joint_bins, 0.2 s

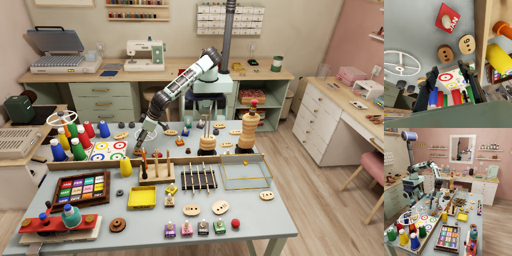R joints 4 69 -50 66 27 47 56, 573 -433 930, -4 -47 -88, 99 -10 0, 61. Torso joints 419. Base. Camera 1541 -270 1683, -82 9 -57, 9 100 3

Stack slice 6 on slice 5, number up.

128 130 129 127 128 127 129 113 128 128 128 128
